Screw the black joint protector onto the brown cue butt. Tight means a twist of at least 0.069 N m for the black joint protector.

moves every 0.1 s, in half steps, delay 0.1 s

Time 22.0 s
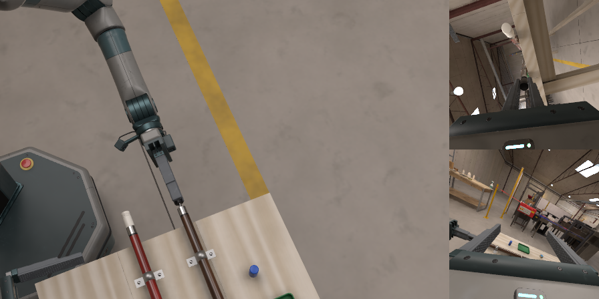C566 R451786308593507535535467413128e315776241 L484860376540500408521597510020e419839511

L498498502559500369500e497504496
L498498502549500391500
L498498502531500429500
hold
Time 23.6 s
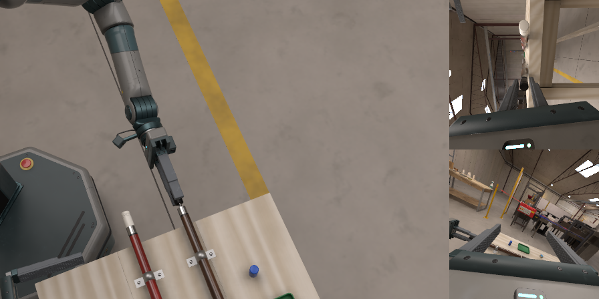C566 R451786308593507535535467413128e315776241 L484860376540501408477597491029e427834513

L498498502441500637500
L500498502441500637500
L498498502441500637500
L498498502441500637500
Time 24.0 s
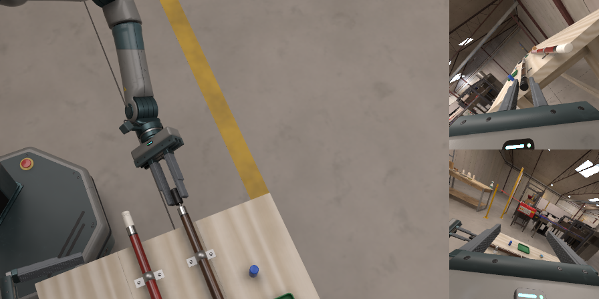C566 R451786308593507535535467413128e315776241 L484860376540500408419547465029e434828514

L498498502441500637500
L500498500439500638500
L500498500439500638500
L498498500441500637500
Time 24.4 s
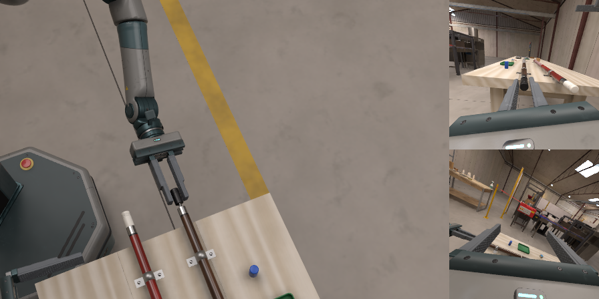C566 R451786308593507535535467413128e314776241 L484860376540500408414466463029e440824513

L498498502441500637500
L498498502441500637500
L498498502441498637500
L500498502441498637500
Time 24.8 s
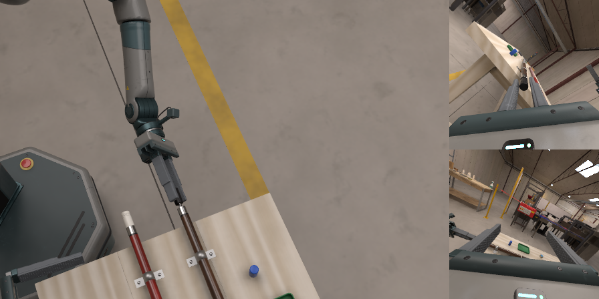C566 R451786308593507535535467413128e314776241 L484860376540500408465407485029e443821512

L498498500439500638500
L498500500439500638500
L498500500439500638500
L500498502441500637500
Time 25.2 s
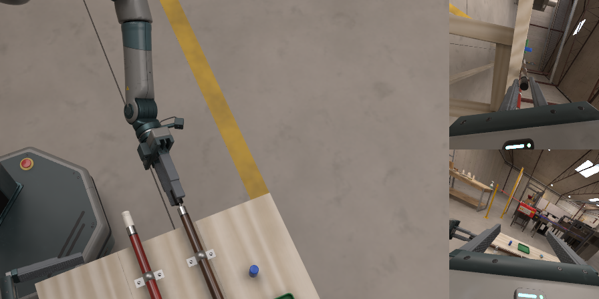C566 R451786308593507535535467413128e314776241 L484860376541500409539410518029e445820512

L498498502441500639500e515486495
L498498502441500639500
L498498502446500624486
L498498502477500553500
